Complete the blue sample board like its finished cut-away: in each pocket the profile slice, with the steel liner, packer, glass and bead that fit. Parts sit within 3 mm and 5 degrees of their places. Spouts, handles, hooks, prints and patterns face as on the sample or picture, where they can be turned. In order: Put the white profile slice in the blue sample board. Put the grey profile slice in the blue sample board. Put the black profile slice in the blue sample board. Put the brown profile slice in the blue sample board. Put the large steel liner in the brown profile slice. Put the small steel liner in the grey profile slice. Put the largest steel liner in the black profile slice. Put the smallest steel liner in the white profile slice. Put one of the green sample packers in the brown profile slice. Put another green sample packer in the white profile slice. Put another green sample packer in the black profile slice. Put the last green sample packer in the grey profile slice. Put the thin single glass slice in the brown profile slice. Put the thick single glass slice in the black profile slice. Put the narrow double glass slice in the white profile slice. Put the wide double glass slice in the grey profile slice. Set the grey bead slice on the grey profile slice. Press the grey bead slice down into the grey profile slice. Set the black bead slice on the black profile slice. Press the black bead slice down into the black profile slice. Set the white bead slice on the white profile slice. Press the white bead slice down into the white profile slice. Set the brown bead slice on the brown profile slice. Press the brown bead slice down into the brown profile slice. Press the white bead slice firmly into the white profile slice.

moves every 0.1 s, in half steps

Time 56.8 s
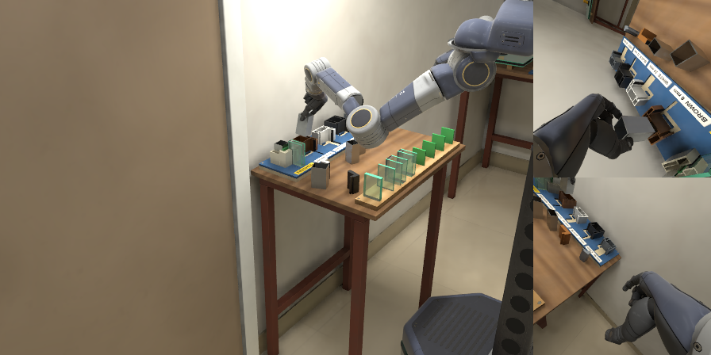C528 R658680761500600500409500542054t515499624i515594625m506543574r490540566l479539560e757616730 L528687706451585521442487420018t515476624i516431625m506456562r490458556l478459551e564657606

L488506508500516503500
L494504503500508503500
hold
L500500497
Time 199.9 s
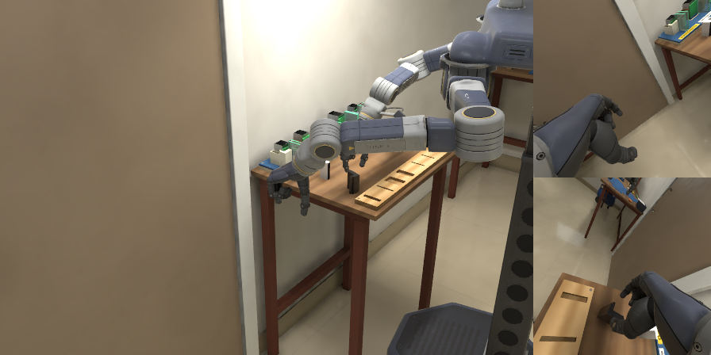C528 R561701637500600500415500447026t515518624i515575626m507543574r490541565l479539559e621652721 L510679545500600500572500431043t515493625i515414625m506457574r490460566l479461559e602619507

R503506497
R501502501
hold
hold
hold
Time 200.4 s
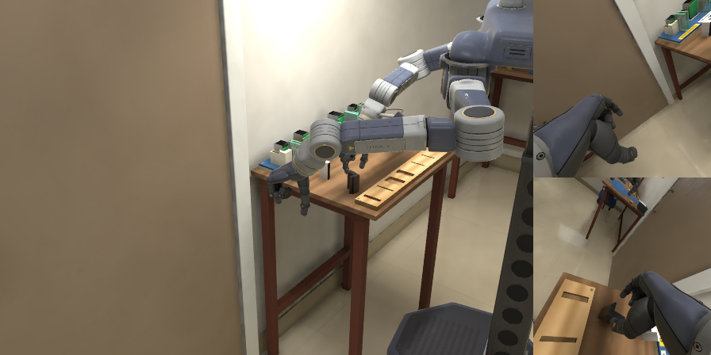C528 R561702637500600500416500446026t515518624i515575626m507543574r490541565l479539559e621651721 L510679545500600500572500431043t515493625i515414625m506457574r490460566l479461559e602619507

R506512500
R506524500500498500500t500501500i500498499
R504528502i500499500
R503524500t500504500i500495500
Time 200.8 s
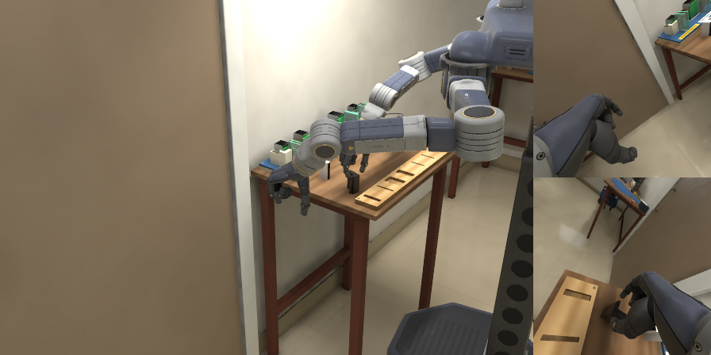C528 R561706637500600500416500445024t515519624i515573625m507543574r490541565l479539559e622653721 L510679545500600500572500431043t515493625i515414625m506457574r490460566l479461559e602619507

R503516500t500505500
R503510500i500494500
Rt500504500i500494500
Rt500504500i500494500
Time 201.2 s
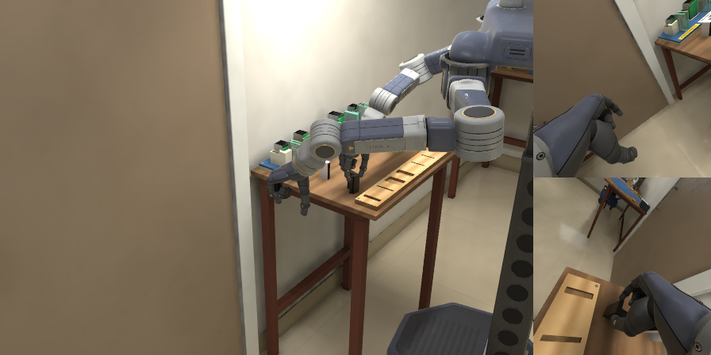C528 R561709637500600500416500445017t515523624i515568626m507543574r490541565l479539559e622655720 L510679545500600500572500431043t515493625i515414625m506457574r490460566l479461559e602619507

Ri500494500
Ri500495499
Rt501510498i502489497m500500498r500500498l500501498
Rt502517495i503483494m500500497r500500497l501500497
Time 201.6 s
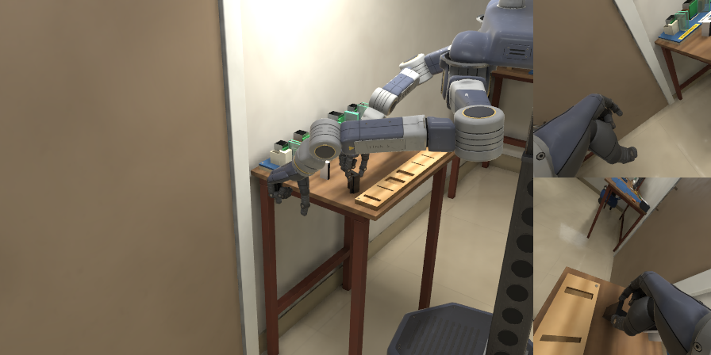C528 R561709637500600500416500445015t515524625i515565626m507543574r490541565l478539559e622655720 L510679545500600500572500431043t515493625i515414625m506457574r490460566l479461559e602619507

Rt502519495i503483494m500500497
Rt502520495i503482494m500500497r500500497l501501497
Rm500500497r500500497l501501497
Rm500500497
